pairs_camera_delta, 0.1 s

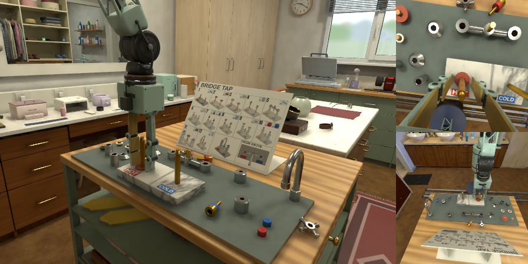R -175 89 812, -4 95 30, 77 22 -59, 59. Camera 1257, 4 -95 -30

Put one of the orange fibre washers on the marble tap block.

position x=+1 y=-28 z=-9 rotation rx=-0.1 ry=+0.0 rz=+0.0 grip=+1
